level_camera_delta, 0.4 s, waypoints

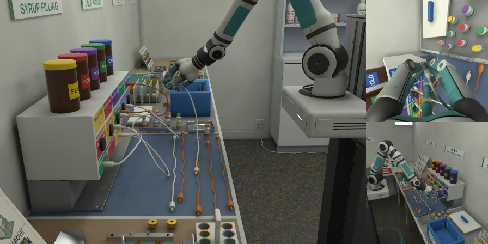R -67 355 1516, -76 60 23, 21 58 -79, 8, tips 0 -10 145, 10 -3 146, 8 9 146, -8 11 146, -11 -4 146. Base. Camera 1375, -1 33 94, 100 2 0

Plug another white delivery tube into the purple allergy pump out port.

R430522484541452531514t501523483i469512473m477472471r521472473l534512471 B500500500
